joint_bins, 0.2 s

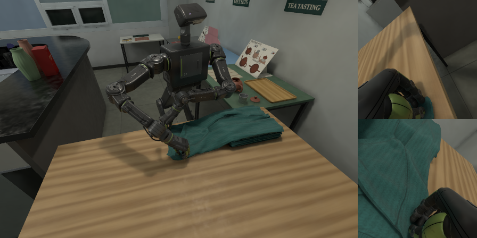R joints 74 62 -91 88 114 -49 -56, 487 -280 818, 1 0 -100, 39 92 0, 3, tips 15 38 124, 21 56 126, 4 56 125, -13 56 122, -28 58 109. L joints 63 -12 -91 87 58 -57 8, 271 -263 818, 1 1 -100, 4 100 1, 4, tips 13 -37 125, 21 -55 125, 4 -56 125, -12 -56 122, -28 -59 109. Torso joints 384. Base. Camera 979 -520 1488, -70 34 -63, 45 89 -3

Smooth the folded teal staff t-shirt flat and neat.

127 127 129 124 130 126 125 15 128 128 128 128 128 128 128 128 128 128 128 128 128 128 128 127 126 128 127 127 128 129 5 129 127 128 128 128 128 128 128 128 128 128 128 128 128 128 128 128 128 128
